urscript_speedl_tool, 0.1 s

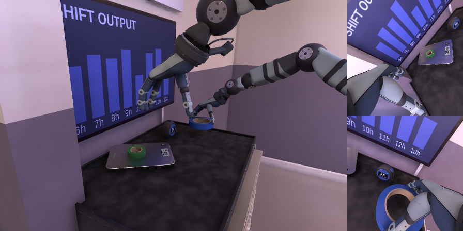R 129 287 875, -28 91 -32, -74 1 67, 81, tips 13 -20 98, 18 95 101, 3 96 102, -11 94 100. L -9 111 417, 0 100 0, 88 0 -47, 81, tips 13 10 103, 18 -89 104, 3 -89 105, -11 -90 102. Camera 357, 1 29 96, 100 -2 0

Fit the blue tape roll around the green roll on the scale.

speedl(in_tool([0.204, -0.072, 0.063, -0.09, 0.01, 0.16]), a=5) # right
rq_move(0) # right
set_thumb([0.000, 0.000, 0.000]) # right
set_index([0.000, 0.000, 0.000]) # right
set_middle([0.000, 0.000, 0.000]) # right
set_ring([0.000, 0.000, 0.000]) # right
speedl(in_tool([0.000, 0.000, 0.000, 0.00, 0.00, 0.00]), a=5) # left
rq_move(0) # left
set_thumb([0.000, 0.000, 0.000]) # left
set_index([0.000, 0.000, 0.000]) # left
set_middle([0.000, 0.000, 0.000]) # left
set_ring([0.000, 0.000, 0.000]) # left
